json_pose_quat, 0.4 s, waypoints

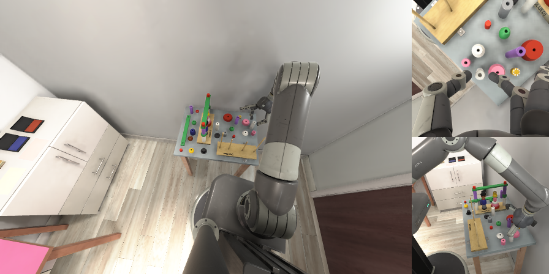R 633 23 102, -28 20 -94, 59 81 -1, 37, tips 0 -31 176, 30 122 159, 0 29 178, -30 123 159. Camera 2 177 871, 46 15 -88, 31 -95 0
{"arm": {"position": [0.633, 0.023, 0.102], "rotation": [0.168, -0.307, -0.935, -0.052], "gripper": 0.037, "thumb": [0.000, -0.031, 0.176], "index": [0.030, 0.122, 0.159], "middle": [0.000, 0.029, 0.178], "ring": [-0.030, 0.123, 0.159]}}

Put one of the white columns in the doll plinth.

{"arm": {"position": [0.633, 0.023, 0.077], "rotation": [0.165, -0.306, -0.936, -0.054], "gripper": 0.027, "thumb": [0.000, -0.026, 0.176], "index": [0.030, 0.125, 0.157], "middle": [0.000, 0.023, 0.178], "ring": [-0.030, 0.125, 0.157]}}
